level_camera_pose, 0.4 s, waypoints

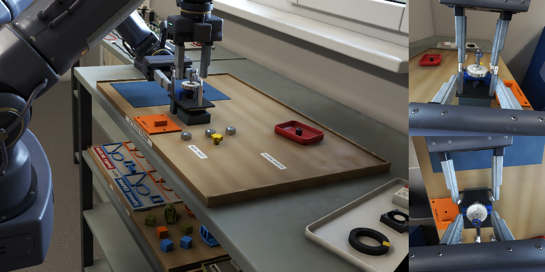R -5 288 1038, 0 100 0, 89 0 46, 49. L -22 325 1070, 45 13 -88, -89 0 -46, 65. Camera 405, 3 39 92, 100 -8 0
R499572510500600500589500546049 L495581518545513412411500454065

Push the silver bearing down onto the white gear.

R499567510 L495582518545514412411500454055
